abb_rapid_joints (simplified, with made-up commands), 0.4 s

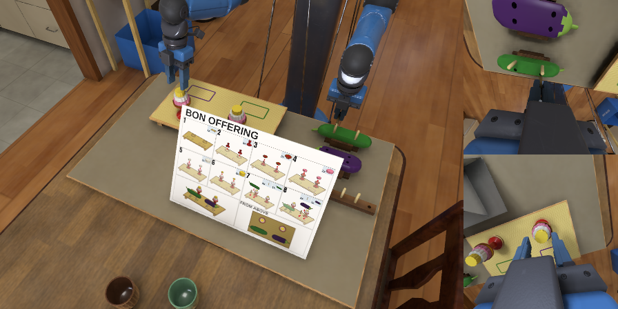R joints 8 1 111 0 -102 2, 468 -268 921, 17 -3 -98, -16 -99 0, 43. L joints 0 -13 112 0 -106 0, 326 217 849, -13 0 -99, 0 -100 0, 7. Torso joints 755. Base. Camera 1095 247 1595, -53 -29 -80, -44 90 -3
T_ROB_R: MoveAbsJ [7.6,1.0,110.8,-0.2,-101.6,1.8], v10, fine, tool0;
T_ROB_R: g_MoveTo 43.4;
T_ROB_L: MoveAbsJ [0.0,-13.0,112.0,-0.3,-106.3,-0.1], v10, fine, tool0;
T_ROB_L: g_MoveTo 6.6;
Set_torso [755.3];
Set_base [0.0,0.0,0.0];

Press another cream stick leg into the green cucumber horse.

T_ROB_R: MoveAbsJ [7.6,1.1,110.7,-0.2,-101.6,1.8], v10, fine, tool0;
T_ROB_L: MoveAbsJ [0.4,-13.3,108.2,0.0,-102.5,0.0], v60, fine, tool0;
T_ROB_L: g_MoveTo 0.0;
